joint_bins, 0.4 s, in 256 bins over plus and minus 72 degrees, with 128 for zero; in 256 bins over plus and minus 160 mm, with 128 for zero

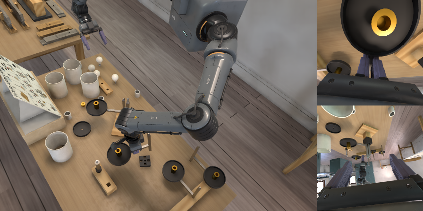R joints 79 61 -97 89 -62 45 14, 435 -253 348, -25 74 -62, -95 -31 0, 94. L joints 67 55 -103 97 -66 -12 -50, 376 337 165, -13 0 -99, 1 -100 0, 11. Torso joints 560. Base. Camera 557 813 1145, -30 -56 -77, -93 34 12

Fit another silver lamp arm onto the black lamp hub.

128 128 128 128 128 128 128 255 125 121 139 139 123 119 196 1 128 128 128 128
